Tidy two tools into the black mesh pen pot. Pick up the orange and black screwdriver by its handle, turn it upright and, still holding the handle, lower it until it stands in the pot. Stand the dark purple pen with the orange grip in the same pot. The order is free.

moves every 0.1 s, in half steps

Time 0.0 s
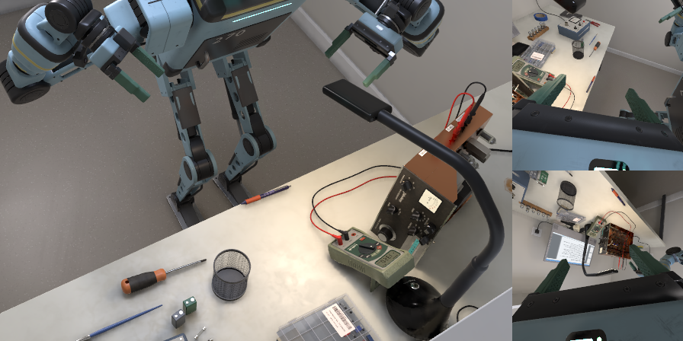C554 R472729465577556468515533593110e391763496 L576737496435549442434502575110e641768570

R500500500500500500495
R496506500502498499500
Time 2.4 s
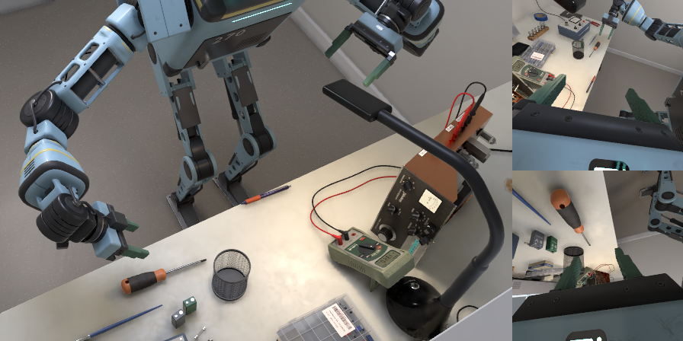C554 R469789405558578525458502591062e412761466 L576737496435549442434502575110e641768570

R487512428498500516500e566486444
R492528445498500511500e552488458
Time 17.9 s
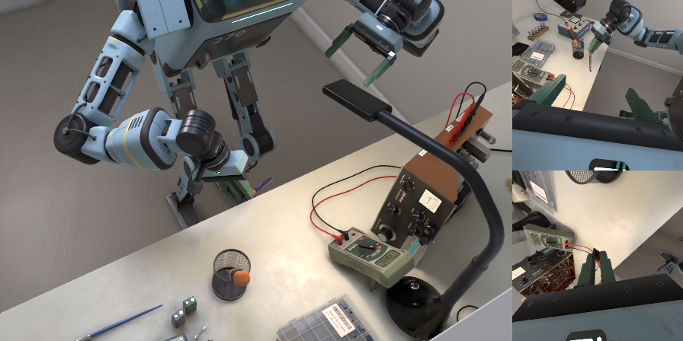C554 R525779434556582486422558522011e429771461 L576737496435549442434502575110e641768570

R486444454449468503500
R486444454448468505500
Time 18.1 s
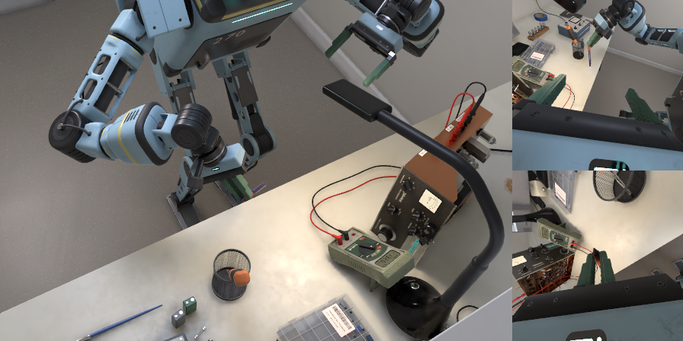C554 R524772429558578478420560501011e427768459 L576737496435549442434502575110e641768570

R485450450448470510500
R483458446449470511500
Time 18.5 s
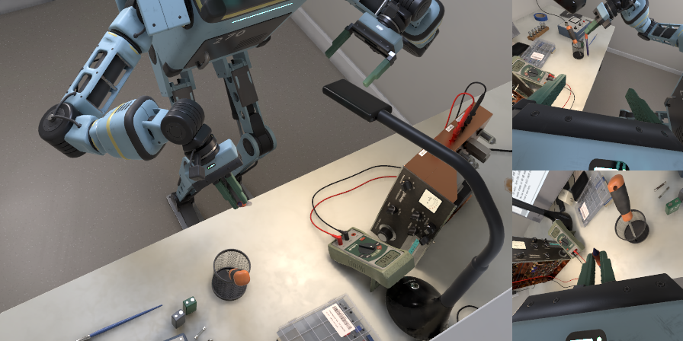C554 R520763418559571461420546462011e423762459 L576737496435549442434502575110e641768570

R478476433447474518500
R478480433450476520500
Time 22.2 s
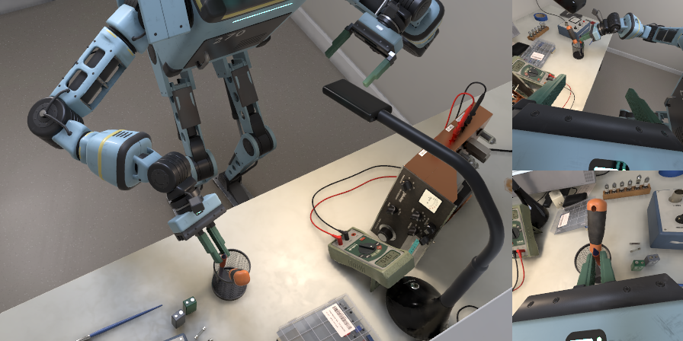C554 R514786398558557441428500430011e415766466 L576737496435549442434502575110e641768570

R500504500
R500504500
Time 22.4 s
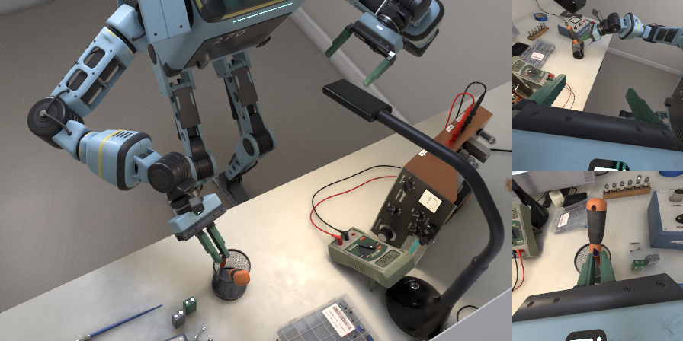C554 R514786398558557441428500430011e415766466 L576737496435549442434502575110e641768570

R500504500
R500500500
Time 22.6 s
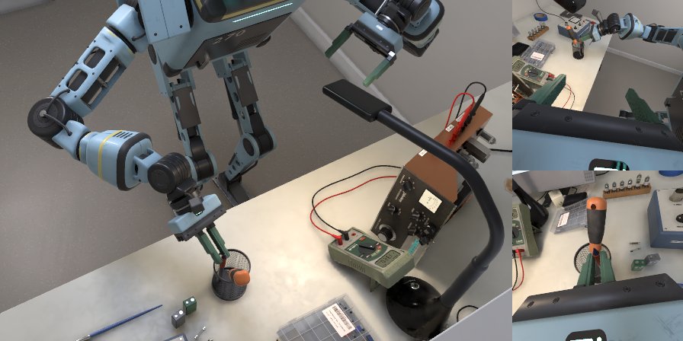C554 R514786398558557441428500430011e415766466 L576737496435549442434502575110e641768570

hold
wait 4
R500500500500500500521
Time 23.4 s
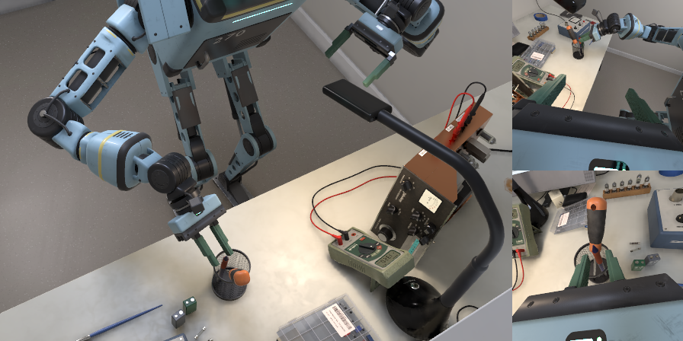C554 R514786398558557441428500430032e415766466 L576737496435549442434502575110e641768570

hold
hold
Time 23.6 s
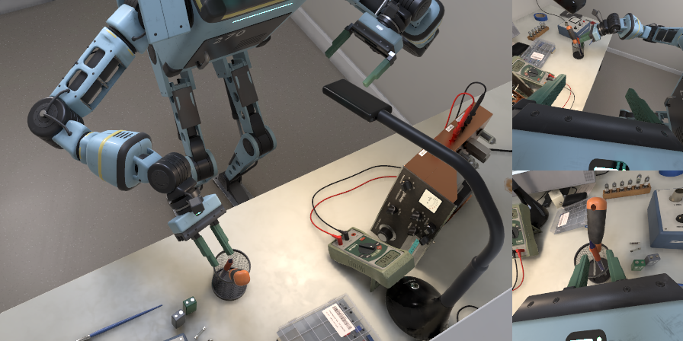C554 R514786398558557441428500430032e415766466 L576737496435549442434502575110e641768570

hold
R499498503
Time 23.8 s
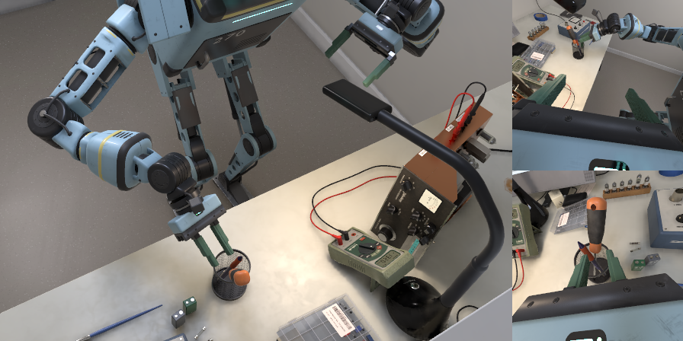C554 R514786398558557441428500430032e415766466 L576737496435549442434502575110e641768570

R493490509
R484476519
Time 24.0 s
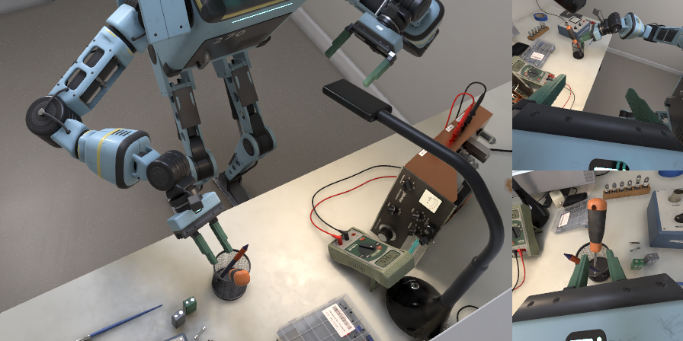C554 R513785399558557441428500430032e414766467 L576737496435549442434502575110e641768570

R470456533
R462440547
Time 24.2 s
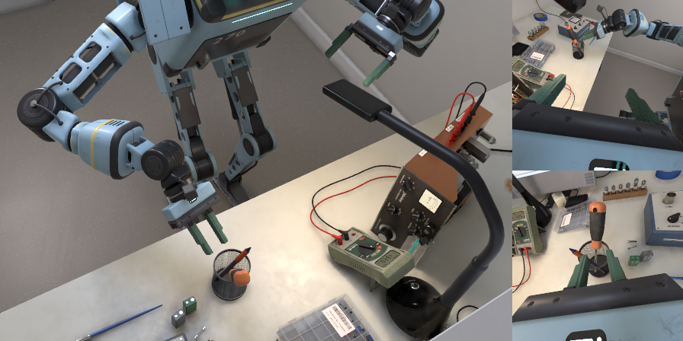C554 R509779403557557441428500430032e410761468 L576737496435549442434502575110e641768570

R461428554500498500500
R464424557
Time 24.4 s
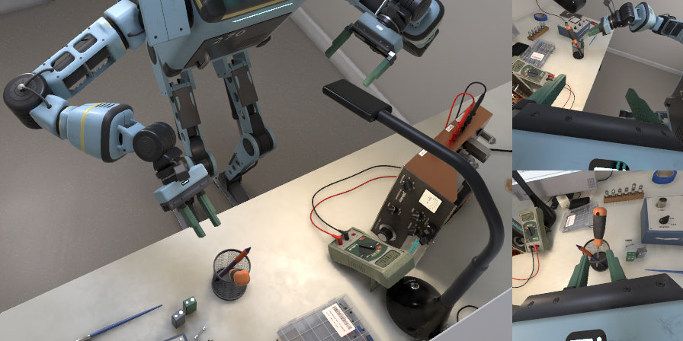C554 R505771409558557441429500430032e404753470 L576737496435549442434502575110e641768570

R473436547
R485458534
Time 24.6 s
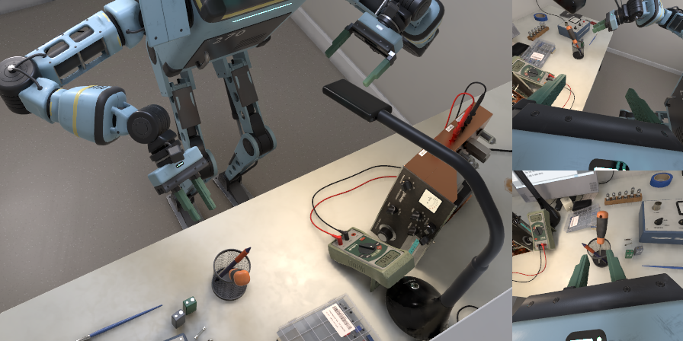C554 R502765414558557441429500430032e399744472 L576737497435549442434502575110e641768570

R493478516
hold
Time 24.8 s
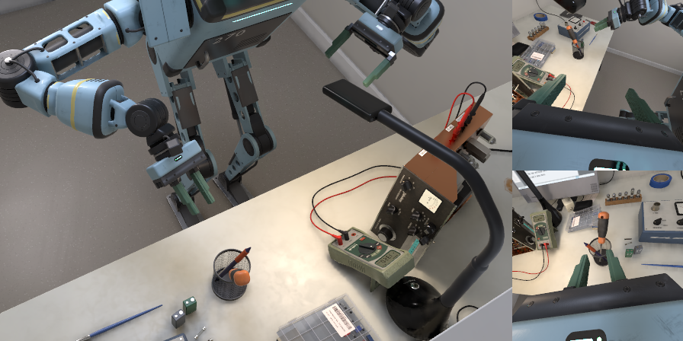C554 R502764415558557442429500430032e397740473 L576737496435549442434502575110e641768570

hold
R500500500
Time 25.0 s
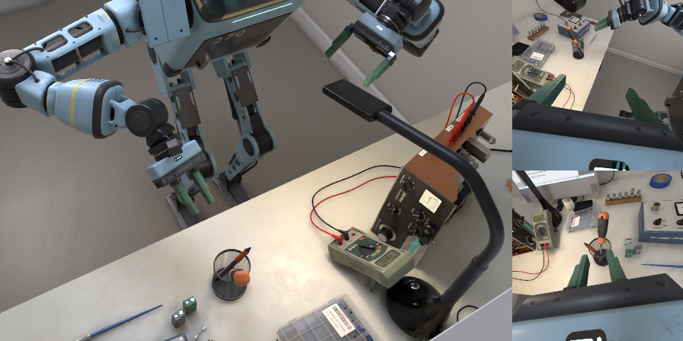C554 R502764415558557442429500430032e397740473 L576737496435549442434502575110e641768570

hold
hold
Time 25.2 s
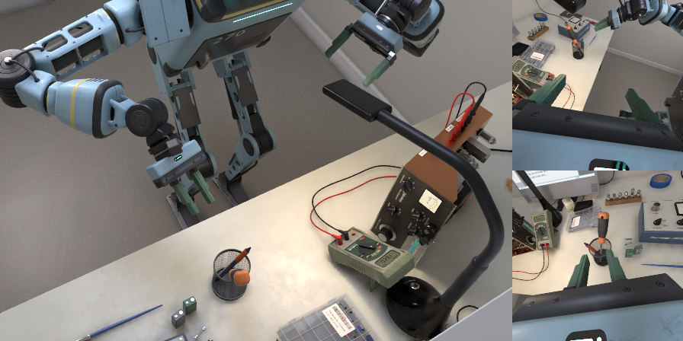C554 R502764415558557442429500430032e397740473 L576737496435549442434502575110e641768570

hold
hold
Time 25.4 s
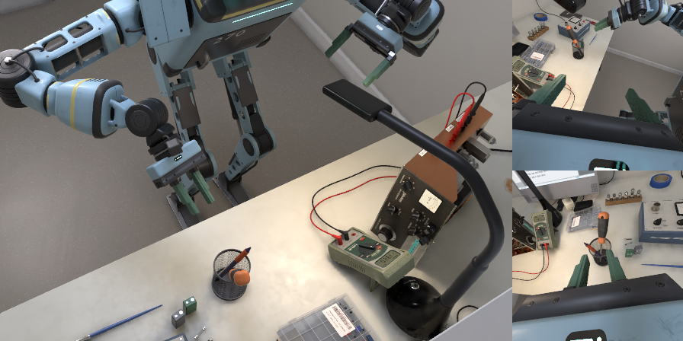C554 R502764415558557442429500430032e397740473 L576737496435549442434502575110e641768570

hold
hold
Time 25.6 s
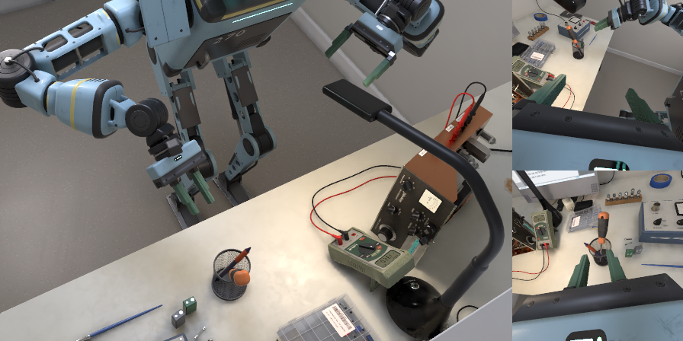C554 R502764415558557442429500430032e397740473 L576737496435549442434502575110e641768570

done
